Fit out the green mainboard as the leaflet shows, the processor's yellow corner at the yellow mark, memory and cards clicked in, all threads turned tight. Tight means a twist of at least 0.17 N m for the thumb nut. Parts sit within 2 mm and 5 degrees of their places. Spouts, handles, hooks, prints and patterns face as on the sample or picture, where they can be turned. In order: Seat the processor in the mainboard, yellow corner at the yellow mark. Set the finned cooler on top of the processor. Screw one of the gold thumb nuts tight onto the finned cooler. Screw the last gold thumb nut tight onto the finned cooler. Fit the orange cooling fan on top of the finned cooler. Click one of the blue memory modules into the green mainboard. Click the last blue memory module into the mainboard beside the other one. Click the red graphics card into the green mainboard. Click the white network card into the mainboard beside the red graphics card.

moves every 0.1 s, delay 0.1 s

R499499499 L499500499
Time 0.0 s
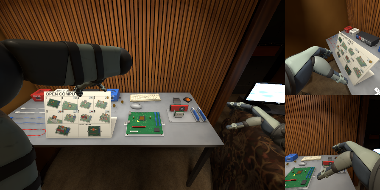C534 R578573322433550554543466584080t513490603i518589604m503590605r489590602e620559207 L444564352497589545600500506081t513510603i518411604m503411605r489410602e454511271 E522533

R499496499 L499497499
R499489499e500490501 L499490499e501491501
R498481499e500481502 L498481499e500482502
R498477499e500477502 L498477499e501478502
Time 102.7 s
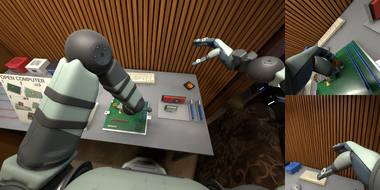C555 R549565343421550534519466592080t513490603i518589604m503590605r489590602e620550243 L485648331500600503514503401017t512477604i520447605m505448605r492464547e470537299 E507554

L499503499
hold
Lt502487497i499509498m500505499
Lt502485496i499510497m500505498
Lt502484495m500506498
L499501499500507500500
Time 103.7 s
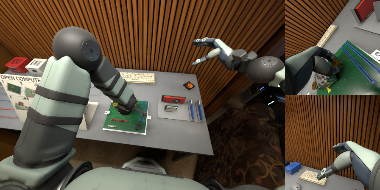C555 R549565343421550534519466592080t513490603i518589604m503590605r489590602e620550243 L486649332501600503489504401016t513477604i521447606m505449605r492464547e463536301 E507554

hold
L500499499t501488497i498508498m500504499
L499499499499500501500t500496499i499503499m500501499
L499499499t501500500i501500500m500500499
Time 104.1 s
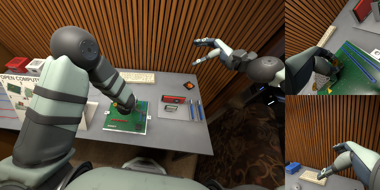C555 R549565343421550534519466592080t513490603i518589604m503590605r489590602e620550243 L485649332500600503489503401017t513477604i520447606m505449605r492464547e463535301 E507554

Lt500501500i500499500m500499500
Li500499500
Lt500501500i500499500m500499500
Lt500502500i500498500m500497500
hold
L495499500t500501500i500498500m500497500r500501501
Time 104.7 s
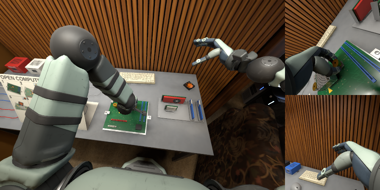C555 R549565343421550534519466592080t513490603i518589604m503590605r489590602e620550243 L485648331500600503489503401022t513480604i521444606m505446605r492464547e463535301 E507554

L491499499t500499500i500498499m500497500r500501504
L489500493i499499499r500502505
L491500487r500501505
L502500488
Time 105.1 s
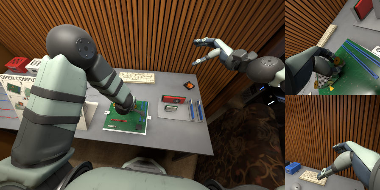C555 R549565343421550534519466592080t513490603i518589604m503590605r489590602e620550243 L482648330500600503489503401026t513480604i520440606m505443605r492466551e461535301 E507554

L514500490
L523500490i500508499
L524500492i500512499
L517500507i500512499m501507499
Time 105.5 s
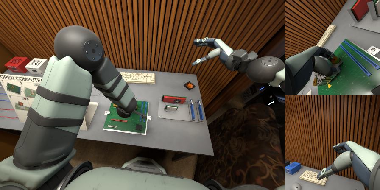C555 R549565343421551534519466592080t513490603i518589604m503590605r489590602e621550242 L488648327500600503489503401031t513479604i520438606m504433607r492466553e469535298 E507554

L502500524i500503500m501512498
L489499523i500498500
L481500512m501501499r500500501
L477500505t497498500m500498500
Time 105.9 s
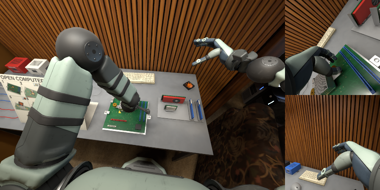C555 R549565343421550534519466592080t513490603i518589604m503590605r489590602e620550243 L488648335500600502489502401025t518482605i520444605m505444605r492466554e462536301 E507554

L475500500t490495499
L481500489t489490499
L494500477t491488498
L507500478t499497500
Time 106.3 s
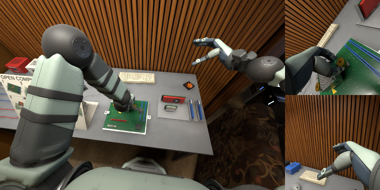C555 R549565343421551534519466592080t513490603i518589604m503590605r489590602e620550243 L481649332500600502489502401025t512479604i520443605m505441605r492466554e460535301 E507554

L517499486t501501500
L524499489m500501500
L524500492i501510499
L517500507i500511498
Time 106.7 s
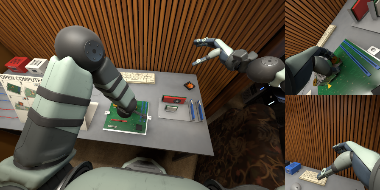C555 R549565343421550534519466592080t513490603i518589604m503590605r489590602e621550242 L488648327500600503489503401030t512479604i520438606m504434607r492466554e469535298 E507554

L502500523i500504499m501511497
L489499523i500499500
L482500512i500498501m500501500r500500501
L477500505
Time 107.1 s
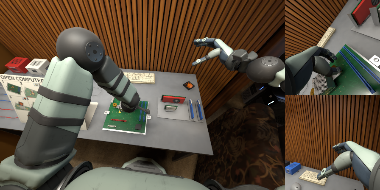C555 R549565343421550534519466592080t513490603i518589604m503590605r489590602e620550244 L488648335500600502489502401026t518482605i520443605m505444604r492466554e463536301 E507554

L475500500t491495500m500499501
L481500489t489490499m500499500
L494500476t492488499
L507500478t499497500
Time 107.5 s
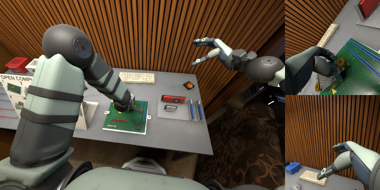C555 R549565343421551534519466592080t513490603i518589604m503590605r489590602e620550243 L481649332500600502489502401025t512479605i520443605m506441605r492466555e461534301 E507554

L517499487t501501500
L525499489
L524500492t502501500i500510499
L516500507i500511498m501507499
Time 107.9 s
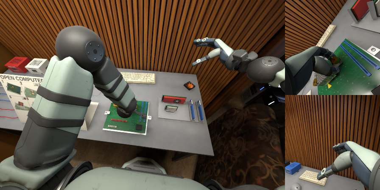C555 R549565343421550534519466592080t513490603i518589604m503590605r489590602e621550242 L488648327499600503489503401030t512479604i520438606m504433607r492466555e470535298 E507554

L502500524i500503499m501511498
L489499523i500499500e477503510
L482500512m500501500e478501507
L477500505m500499500
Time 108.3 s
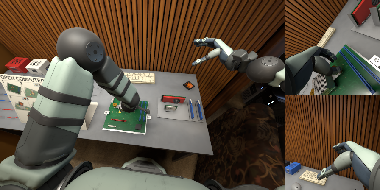C555 R549565343421550535519466592080t513490603i518589604m503590605r489590602e620550244 L488649335500600502489502401025t518481605i520443605m506444605r492466555e462536301 E507554

L475500500t490496499
L480500488t486492499
L492500477t488488498
L507500478t498496499
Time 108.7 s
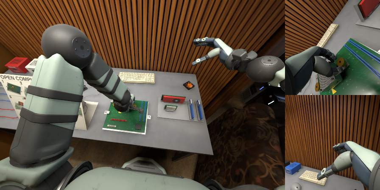C555 R549564343421550534519466592080t513490603i518589604m503590605r489590602e620550243 L481648332500600502489502401025t512480604i520443605m506442605r492466555e460535301 E507554

L518499487t502500500m499501500
L525500489t503502501
L525500492i501510499
L517500507i500511498
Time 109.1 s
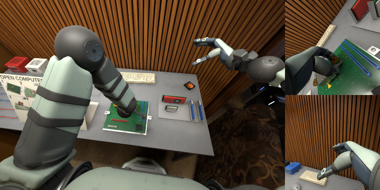C555 R549565343421550534519466592080t513490603i518589604m503590605r489590602e621550242 L488648327499600503489503401030t512479604i520438606m504434607r492466555e469535298 E507554

L502500524i500504499m501511497
L489499523i500499500
L481500512m500501500
L477500505
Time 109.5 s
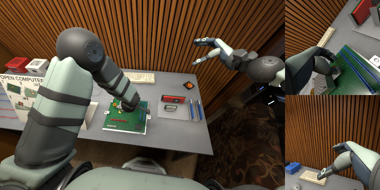C555 R549564343421550534519466592080t513490603i518589604m503590605r489590602e620550243 L488648335500600502489502401026t518482605i520443605m505444604r492466555e462536301 E507554

L475500500t490495499m500499501
L480500488t487490498m500499500
L494500476t491488498
L507500478t499497499
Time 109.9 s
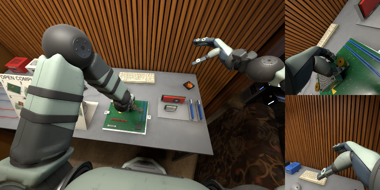C555 R549564343421551534519466592080t513490603i518589604m503590605r489590602e620550243 L481649332500600502489502401025t511479604i520443605m506441606r492466555e461535301 E507554

L517499487t502501500
L525499489i500505500
L525500492i500510499
L516500507i499511499m501507499
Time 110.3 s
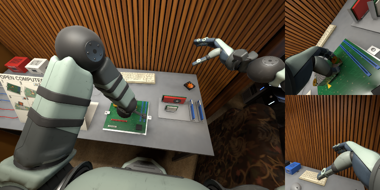C555 R549565343421550534519466592080t513490603i518589604m503590605r489590602e621550242 L488648327499600503489503401030t512479604i520438606m504433607r492466555e470535298 E507554

L502499524i500504500m501511498
L489499523i500499500
L481501511m500501500
L477500504t497498500m500499500
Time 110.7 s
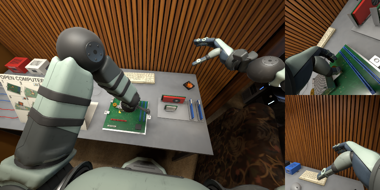C555 R549564343421550534519466592080t513490603i518589604m503590605r489590602e620550244 L488648335500600502489502401025t518482604i520444605m505444605r492466555e463536301 E507554

L475500500t490496500
L480501489t489493500
L493501477t490489499
L507500478t498496500
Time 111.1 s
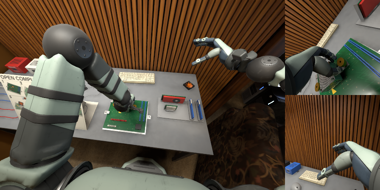C555 R549564343421551534519466592080t513490603i518589604m503590605r489590602e620550243 L481649332500600502489502401025t513480605i520443605m506442605r492466555e461535301 E507554

L517499486t501500500
L525499489
L525499492i501510499
L517500507i500511499
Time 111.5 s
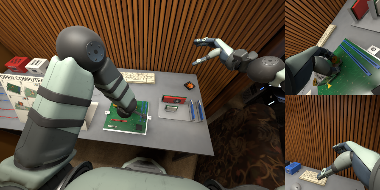C555 R549565343421550534519466592080t513490603i518589604m503590605r489590602e621550242 L488648327499600503489503401030t512479605i520437606m504434607r492466555e470535297 E507554

L502500523i500504499m501511497
L489499523i500500499
L482500512i500498500m500501500
L477500505
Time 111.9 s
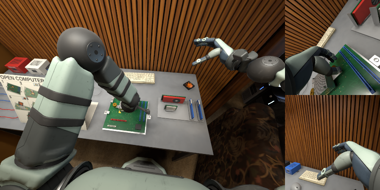C555 R549564343421550534519466592080t513490603i518589604m503590605r489590602e620550244 L488649335500600502489502401026t518482605i520444605m506444604r492466555e463535301 E507554

L475500500t491495499m500499501
L481500488t487490499
L493500477t490488498
L507500478t498497499
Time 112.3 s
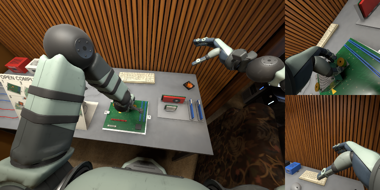C555 R549564343421551534519466592080t513490603i518589604m503590605r489590602e620550243 L481649332500600502489502401024t512479605i520442605m506442606r492466555e462534300 E507554

L517499487t502501500
L525499489m499500500
L525500489i501510499
L519501489i500511498m501506498
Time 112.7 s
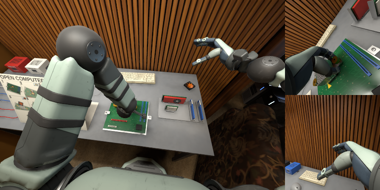C555 R549565343421550534519466592080t513490603i518589604m503590605r489590602e621550242 L488648327499600503489503401030t512478604i520438606m504433607r492466555e471535297 E507554

Li500504500m501512497
Li500499500m500512496
Lm500508497
Lm500504499
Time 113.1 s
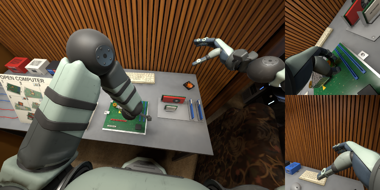C555 R549564343421550535519466592080t513490603i518589604m503590605r489590602e620550244 L490649326500600503489503401023t512479604i520443605m506444604r492466555e471535298 E507554

hold
L498499508m499501500
L496499525
L490499530m499498501
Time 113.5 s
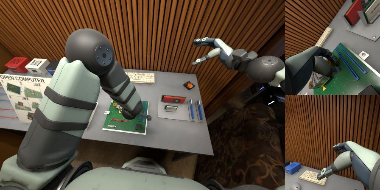C555 R549564343421550535519466592080t513490603i518589604m503590605r489590602e620550243 L491649329500600502488502401021t512479604i520442605m506447603r492466555e468536299 E507554

L483499519m499497501
L480499507m500497501
L476500503t493495499m500497501
L478500495t490492500
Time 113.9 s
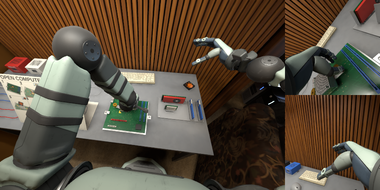C555 R549565343421550535519466592080t513490603i518589604m503590605r489590602e619550244 L485649335501600502489502401031t523487605i520442605m505444605r492466555e461535301 E507554

L486500482t488487498
L501500476t496494499e510500498
L513499483t500499500
L521499488t502502501
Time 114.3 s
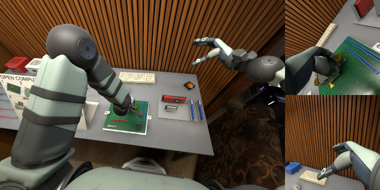C555 R549565343421550534519466592080t513490603i518589604m503590605r489590602e621550243 L482649329499600503489503401024t510477604i520438606m505442605r492466555e465535300 E507554

L526500488i500508500
L521500498t501501500i500511499m501503499
L510500517i499508499m501511498
L496500526i500501500m501510498
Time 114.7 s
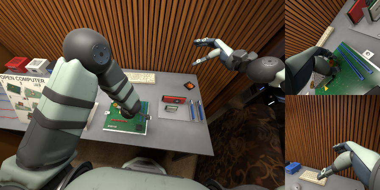C555 R549565343421550535519466592080t513490603i518589604m503590605r489590602e620550243 L490649329500600503489503401025t512479605i520444605m505438606r492466555e468536299 E507554

L484500518i500498500m500503499
L481500507m500499500
L481499503
L484500502t490494499
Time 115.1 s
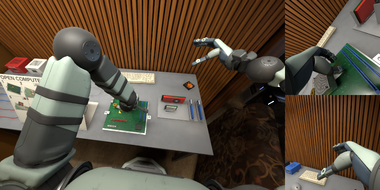C555 R549565343421550534519466592080t513490603i518589604m503590605r489590602e619550244 L486649335501600502489502401030t523486605i520443605m505443605r492466555e461536301 E507554

L490500503t489489499
Lt490486498
Lt495488498
Lt498493498
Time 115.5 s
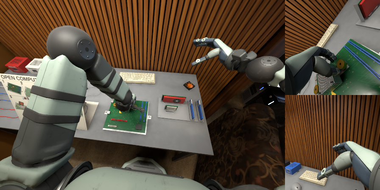C555 R549565343421551534519466592080t513490603i518589604m503590605r489590602e621550243 L483649336500600502489502401023t509478604i520442605m505442605r492466555e461536301 E507554

Lt503501500
Lt504504501
L499499498t505505501
L500499498t506504501
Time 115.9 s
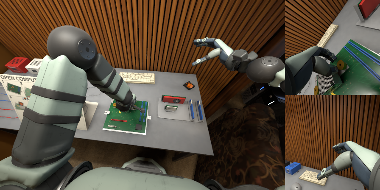C555 R549565343421550535519466592080t513490603i518589604m503590605r489590602e620550243 L483649336500600503489503401021t509476604i520442605m505442605r492466555e461536301 E507554

Lt506504501
hold
Lt506502501
L500499499
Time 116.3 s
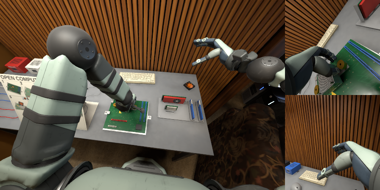C555 R549565343421550534519466592080t513490603i518589604m503590605r489590602e620550243 L483649335500600503488503401025t511481604i520442605m505442605r492466555e461535301 E507554

L497499499t506500501
L494500496t506499500
L494500484
L498500474t502498500
